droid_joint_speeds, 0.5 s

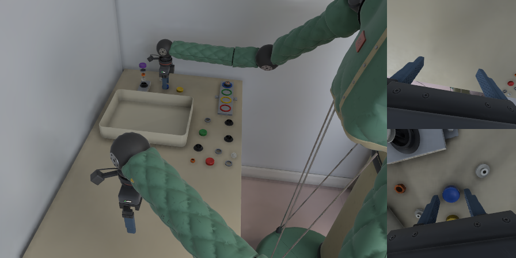R joints 28 32 -11 62 34 -89 -6, 821 -601 824, 0 0 -100, 0 -100 0, 52. L joints 47 57 -54 108 68 -94 43, 716 368 1075, 0 0 -100, 0 -100 0, 110. Torso joints 916. Base. Camera 543 867 1803, 6 -75 -65, -99 -12 4

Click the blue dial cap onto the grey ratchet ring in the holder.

[0.01, -0.01, 0.00, -0.03, 0.00, 0.02, -0.01, 0.81, 0.00, 0.00, 0.00, 0.00, 0.00, 0.00, 0.00, 0.00, 0.000, 0.000, 0.000, 0.000]
